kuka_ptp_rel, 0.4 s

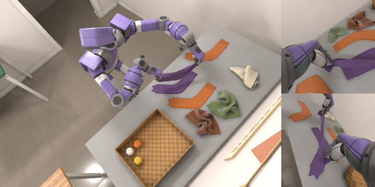R joints 104 28 -72 125 49 -93 66, 452 20 161, 0 0 -100, 92 38 0, 0, tips 14 42 124, 21 49 125, 3 50 125, -12 47 121. L joints 102 46 -60 80 62 -70 19, 661 256 160, 0 1 -100, -98 18 0, 0, tips 15 -39 125, 22 -52 126, 3 -50 125, -13 -47 122. Torso joints 386. Base. Camera 885 -509 1311, -37 27 -89, 84 52 -19

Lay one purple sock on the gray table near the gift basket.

R: PTP_REL {A1 -1.55, A2 6.57, A3 1.68, A4 -3.63, A5 1.51, A6 6.63, A7 -8.52}
L: PTP_REL {A1 1.37, A2 -7.45, A3 -1.08, A4 -6.96, A5 -3.04, A6 0.55, A7 0.95}
